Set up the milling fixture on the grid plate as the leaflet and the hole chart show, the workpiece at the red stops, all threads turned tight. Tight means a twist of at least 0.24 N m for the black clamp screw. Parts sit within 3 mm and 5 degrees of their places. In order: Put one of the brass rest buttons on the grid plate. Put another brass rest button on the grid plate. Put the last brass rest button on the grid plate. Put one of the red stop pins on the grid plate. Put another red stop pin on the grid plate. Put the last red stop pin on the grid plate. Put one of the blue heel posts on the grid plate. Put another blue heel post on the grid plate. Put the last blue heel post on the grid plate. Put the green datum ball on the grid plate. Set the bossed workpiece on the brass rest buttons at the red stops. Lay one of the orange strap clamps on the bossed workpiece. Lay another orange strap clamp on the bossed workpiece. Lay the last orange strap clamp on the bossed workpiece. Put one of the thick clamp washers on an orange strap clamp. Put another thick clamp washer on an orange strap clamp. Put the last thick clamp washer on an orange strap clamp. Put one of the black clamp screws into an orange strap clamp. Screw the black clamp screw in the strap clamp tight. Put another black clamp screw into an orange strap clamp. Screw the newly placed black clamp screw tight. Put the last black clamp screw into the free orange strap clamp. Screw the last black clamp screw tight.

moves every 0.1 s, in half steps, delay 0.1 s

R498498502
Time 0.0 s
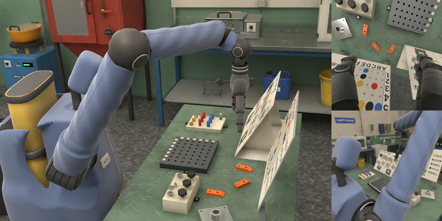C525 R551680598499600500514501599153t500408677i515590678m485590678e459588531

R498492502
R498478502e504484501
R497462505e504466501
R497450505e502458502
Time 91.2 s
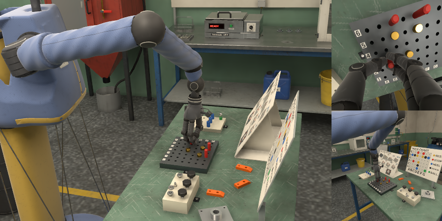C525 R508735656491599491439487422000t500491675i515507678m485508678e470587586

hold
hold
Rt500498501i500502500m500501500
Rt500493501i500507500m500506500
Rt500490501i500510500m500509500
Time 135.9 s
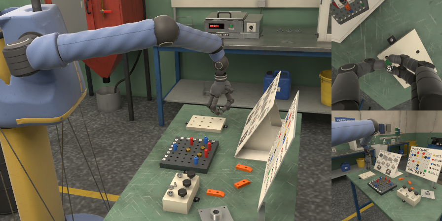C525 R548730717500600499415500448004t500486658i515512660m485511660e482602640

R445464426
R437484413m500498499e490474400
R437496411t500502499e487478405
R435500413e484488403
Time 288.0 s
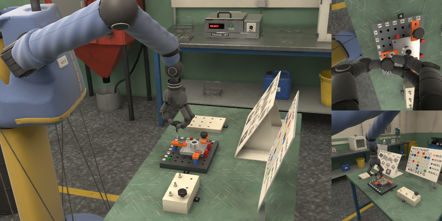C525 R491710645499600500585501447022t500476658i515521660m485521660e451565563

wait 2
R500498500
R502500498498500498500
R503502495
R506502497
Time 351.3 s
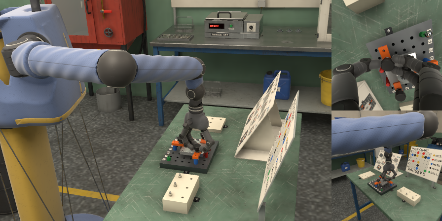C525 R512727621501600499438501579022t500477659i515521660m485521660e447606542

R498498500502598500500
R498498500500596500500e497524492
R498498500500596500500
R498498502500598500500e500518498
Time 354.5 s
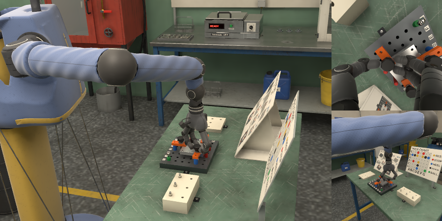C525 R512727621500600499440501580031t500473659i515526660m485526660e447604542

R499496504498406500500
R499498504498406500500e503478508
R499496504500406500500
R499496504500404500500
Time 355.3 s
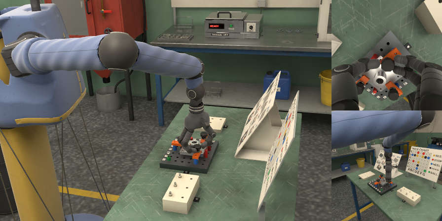C525 R512727621500600499414500450031t500473659i515526660m485526660e449593547

R499496504500402500500
R496496503498402500500
R496496503500400500500e502476512
R498496502500402500500
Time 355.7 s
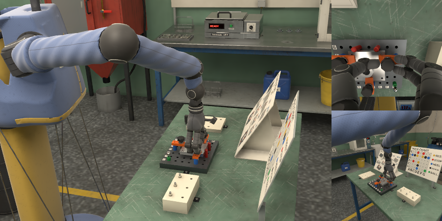C525 R511727622500600500481500402031t500473659i515526660m485526660e450586550

R496496503498406500500t500504500i500496500m500496500
R496496503500422500500t500505500i500495500m500495500e500506498
R498496500500444500500t500505500i500495500m500495500e495522485
R498500498500470500500t500499499i500499499m500499499
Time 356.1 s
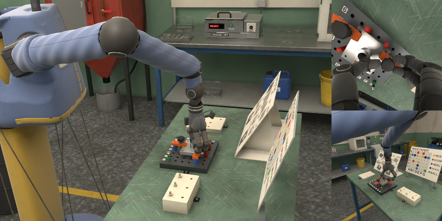C525 R511727622500600500538500408024t500476659i515523661m485522660e450585550

Rt500501498i500498499m500499499
Rt500504497i500497498m500498498
Rt500506497m500497498
R498496502500504500500m500497499
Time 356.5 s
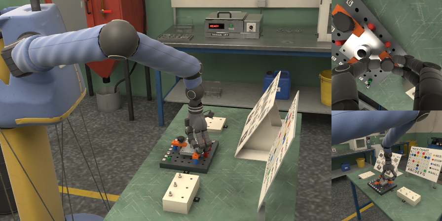C525 R511727621500600500542500409024t500476658i515521660m485522659e450585550

R498496502500536500500t500506498i500496499m500496499
R500496502500576500500
R500496502500594500500
R500496502500596498500m500495499e498528488
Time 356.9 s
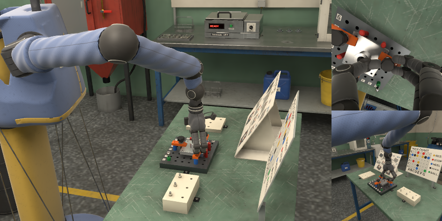C525 R511727622500600499506499400022t500477658i515521660m485521659e449588549

R500496502502596498500
R500496502502598500500
R500496500500596500500e501526494
R498498500500596500500
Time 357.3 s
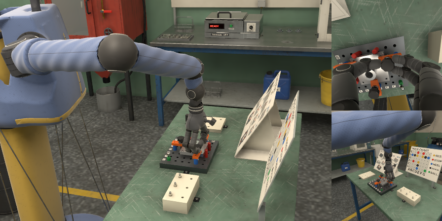C525 R512727621500600500437500422022t500477658i515521660m485521660e448594546

R498498502500596500500
R498498500500598500500e496526488
R498498500500598498500
R498496500500596498500
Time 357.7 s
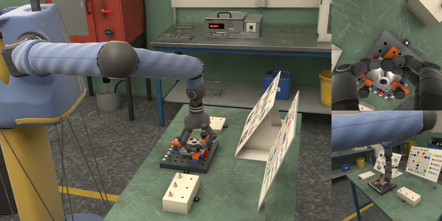C525 R512727621500600499401500484022t500477658i515521660m485521660e448599544

R498498500502596500500e497522492
R498498500502596500500
R498498500500598500500
R498498500500596500500
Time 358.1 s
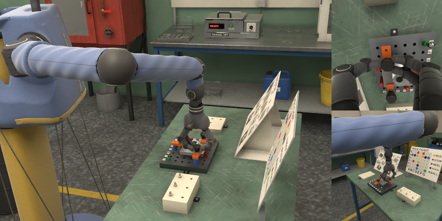C525 R512727621500600500421500562022t500477658i515521660m485521660e447605542

R498498500500596498500e497522492
R498498500500598498500
R496498503500598500500
R498498502500596500500e500522498
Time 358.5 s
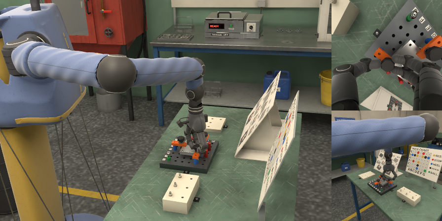C525 R511727621501600499475501597022t500477658i515521660m485521660e446608541

R498498502500596500500
R496498503500598500500e497520494
R498498502502598500500
R498498502500596498500
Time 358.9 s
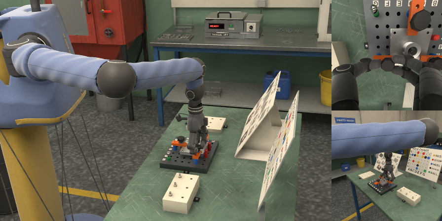C525 R511727621500600499546500589022t500477658i515521660m485521660e446613540

R498498502500596498500
R498498502500596500500e499514496
R498498502502596500500
R498498502502598500500
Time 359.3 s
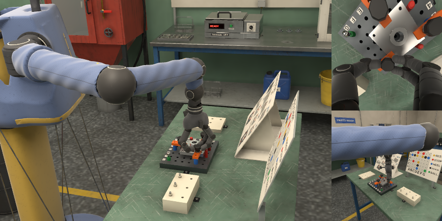C525 R511727621501600499594500535022t500477658i515521660m485521660e446617539

R498498502500596500500
R498498502500590500500t500504498i500497499m500496498e502510500
R498498502500556500500t500501500i500499500m500499500
R498496500500516500500t500499500i500501500m500501500e500488498
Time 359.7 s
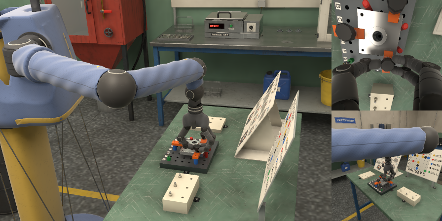C525 R511727621500600499595499469022t500477658i515521660m485521660e446620539

R498496500500486500500t500498500i500502500m500502500
R498496500500468500500t500497500i500504500m500504500
R498498500500440500500e500488502
R498498500500416500500t500498500
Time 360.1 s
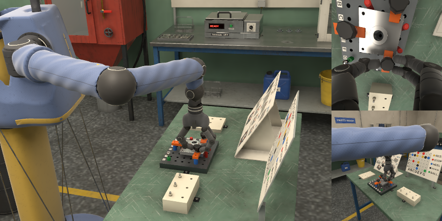C525 R511727621500600499600500491029t500473659i515525660m485525660e446617539

R498496502500406500500t500499500m500502500
R498498502498406500500i500501500e503488504
R500496500498406500500
R500496502500406500500e500484502
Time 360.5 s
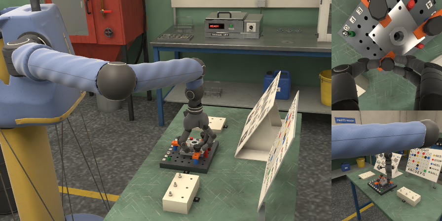C525 R511727621501600499586500551031t500472658i515526660m485526660e446614540

R498496502500406500500
R498496502498406500500
R498498502498406500500e503486504
R500496502500404500500
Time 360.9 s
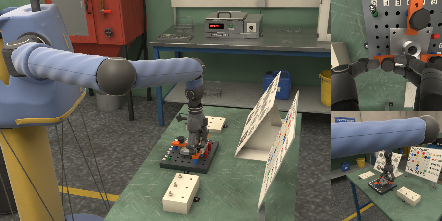C525 R511727621500600499531500595032t500472658i515526660m485526660e446610540

R500496502498404500500e503478506
R500498502498406500500
R501496504498406500500
R500496502500406500500e503480508
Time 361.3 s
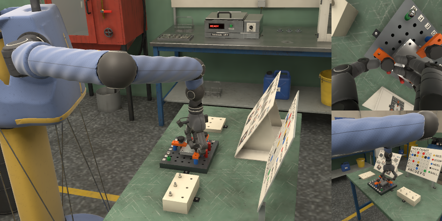C525 R512727621501600499461501592032t500472658i515526660m485526660e447605542

R498496502500406500500
R499496504498406500500
R499496504498404500500
R499496506500406500500e503484508
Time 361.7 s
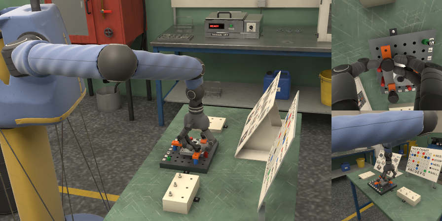C525 R512727621501600499410501543032t500472658i515526660m485526660e448601543

R499498504500404500500
R499496504498404500500e504476510
R496498503498402500500
R499496504498402500500
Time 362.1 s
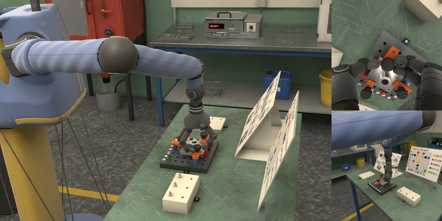C525 R512727621500600499407500463032t500472658i515526660m485526660e449594546

R499496504500402500500e504478512
R496496503500402500500
R496496503500402500500
R496498503498402500500e504476514
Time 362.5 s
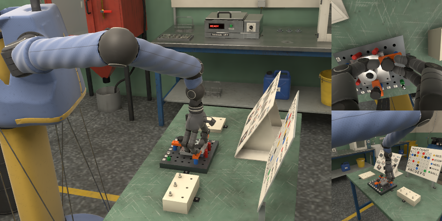C525 R511727622500600500457500410032t500472658i515526660m485526660e449589548

R498496502498402500500
R499494504498400500500t500501500i500499500m500499500
R496498503500414500500t500506500i500495500m500494500e500496502
R496498501500436500500e496516488
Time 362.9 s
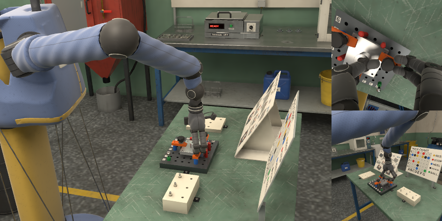C525 R511727622501600499520499402031t500473658i515525660m485526660e450584551

R496498501500464500500i500495500m500494500
R498496502500486500500t500499499i500499499m500499499
Rt500501498i500498498m500499498
Rt500504497i500497498m500497498
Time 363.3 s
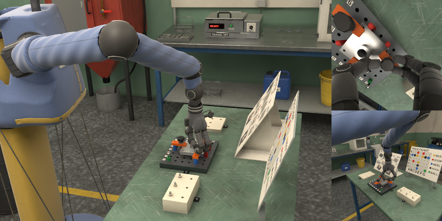C525 R511727622501600500542499409024t500475658i515522660m485522660e450585550

Rt500505497m500496498
R498496502500526500500t500506498i500495499m500495498
R500496502500566500500
R500496502500590500500m500495498
R500498502500596500500
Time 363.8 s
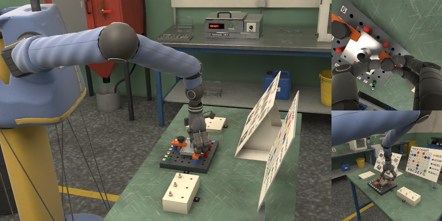C525 R511727622500600500520499402022t500477658i515521660m485521660e449588549

R500498502500596500500e498528488
R500498500500598500500
R500498502500598498500
R498498500500596498500e496528486
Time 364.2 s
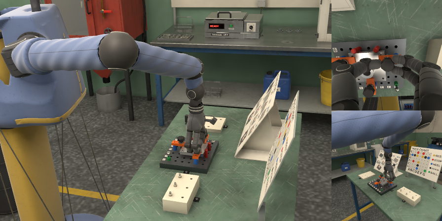C525 R512727622500600499450500414022t500477658i515521660m485521660e449594547

R498498500502596500500
R498498500500596500500
R498498500500596500500e499522494
R498498500500596500500
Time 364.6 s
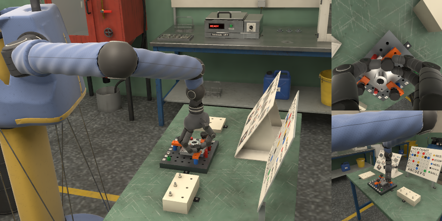C525 R512727621500600499405500470022t500477658i515521660m485521660e448600544

R498498500500596500500
R498498500502596498500
R498498500500598498500e497522492
R498498500500596500500
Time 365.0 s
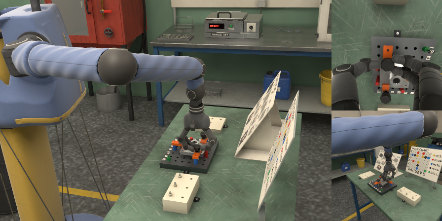C525 R512727621500600500409501542022t500477658i515521660m485521660e447605542

R498498502500596500500
R498498500502598500500e494524491
R496498501502598500500
R496498503500598500500
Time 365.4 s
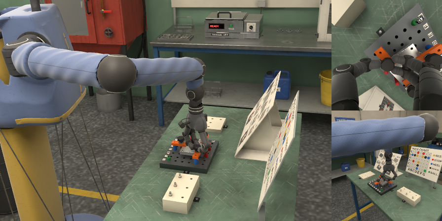C525 R511727621500600500460500592022t500477658i515521660m485521660e446609541

R498498502500594500500e500520498
R498498502500596498500
R498498502500596498500
R498498502500596500500e497520494
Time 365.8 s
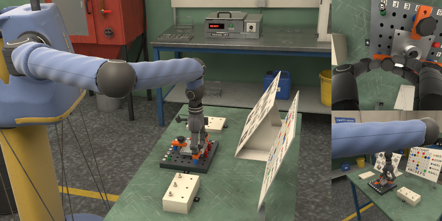C525 R511727621501600499541500591022t500477658i515521660m485521660e446614539

R498498502500596500500
R498498502500596500500
R498498502500598500500e500518498
R498498502500598500500
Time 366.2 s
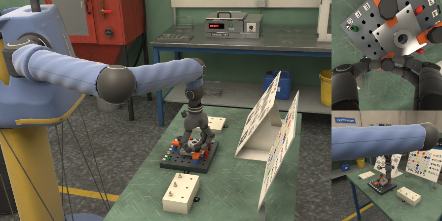C525 R511727621500600499587500549022t500477658i515521660m485521660e446617539

R498498502500596500500
R498498502502596498500i500496498m500496499e497514494
R498498500500566498500t500502499i500498499m500498499
R498498500500526500500t500499500i500501500m500501500e502492500
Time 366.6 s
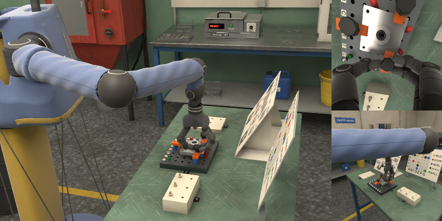C525 R511727622500600500597500478022t500477658i515521660m485521660e445620539

R498498500500494500500t500498500i500502500m500502500e500476502
R498498500500474500500t500497500i500503500m500503500e500482498
R498498500500448500500i500503500m500503500
R498496500500422500500
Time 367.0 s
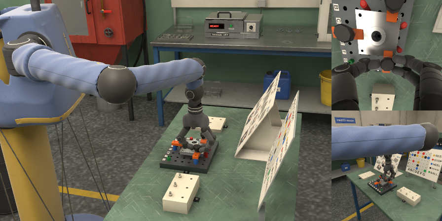C525 R511728621500600499597499475027t500474658i515523660m485523660e446617539

R498496500500408500500i500502500
R498496502498406500500m500501500
R498498502498406500500e503486504
R500496502498404500500
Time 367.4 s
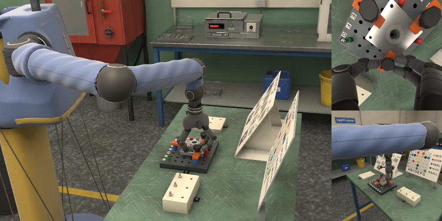C525 R511728621501600499589500546030t500473658i515526660m485525660e446614540

R500496500500406500500
R500496502500406502500e503484504
R498498502498406500500t500500501
R500496502498404500500
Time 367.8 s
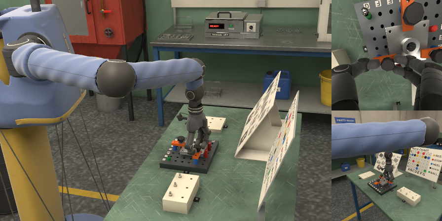C525 R511728621500600500545500590031t500473658i515526660m485526660e446611540

R500498502500404500500e503484506
R500496502500406500500
R499496504498406500500
R499498504498406500500e503482506
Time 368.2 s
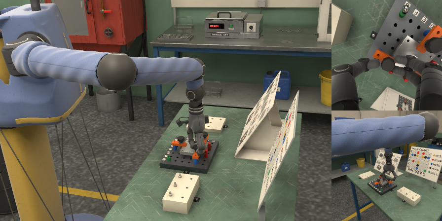C525 R512727621500600500474500597031t500473659i515526660m485526660e447607541

R501496504500406500500
R500496502500404500500
R498496502498406500500e506480511
R498496502498406500500
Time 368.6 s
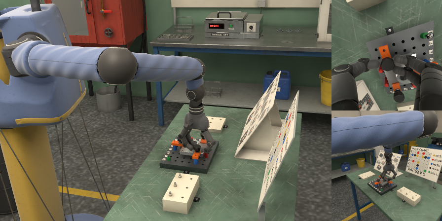C525 R512728621500600500417500556031t500473659i515526660m485526660e447603543

R499496506500406500500
R497498505500406500500e504480510
R499496504500402500500
R499496504498400500500
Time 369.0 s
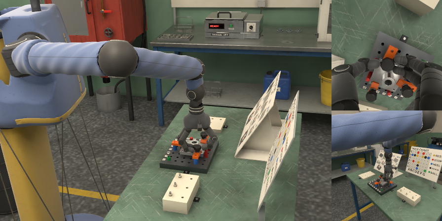C525 R512728621500600500401500487031t500473659i515526660m485526660e448597545

R496496503498402500500e504478510
R497496505500402500500
R497498505500402500500e504476514
R496498503500402500500
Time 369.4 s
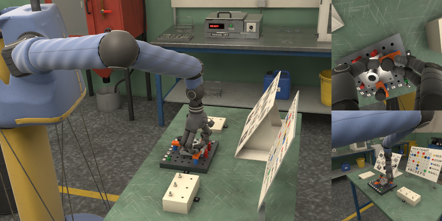C525 R512728622500600499437500423031t500473659i515526660m485526660e449592547

R498496502500402500500
R498496500498402500500e504476514
R496496503498410500500t500505500i500495500m500495500
R496496503500430500500e499514494
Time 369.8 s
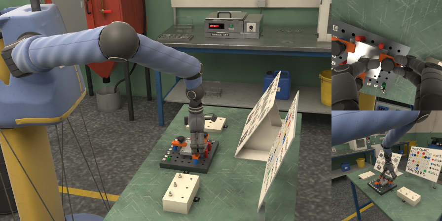C525 R511728621500600499506499400031t500473659i515526660m485526660e450585551

R498496502500454500500i500495500m500495500
R498498500500478500500t500499499i500499499m500499499
R498498502t500502498i500499499m500499499
Rt500505497i500497498m500497498
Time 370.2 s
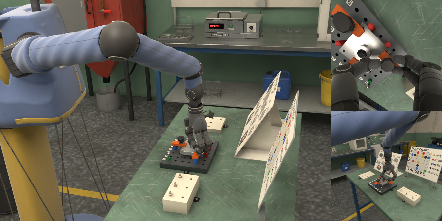C525 R511728622500600500543499410024t500475659i515522660m485522660e450586550

hold
R498496502500516500500t500507496i500495497m500494497
R498496502500554500500t500511494i500491496m500491496
R500496502500586500500t500511494m500490496
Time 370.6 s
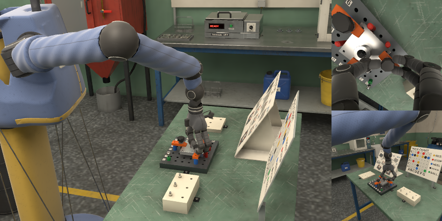C525 R511728622500600499538499408023t500477658i515522659m485522659e450586550

R500496502502596500500t500513494i500490497m500489496
R500496502502596498500
R500496500500598498500e498526490
R500496502500598500500i500491496
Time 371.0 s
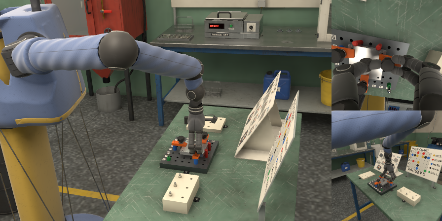C525 R512728622500600500472500404021t500477658i515520659m485521659e449593547

R498496502502596500500
R498496500502596500500
R498498500500598500500e496526488
R498498500500596500500
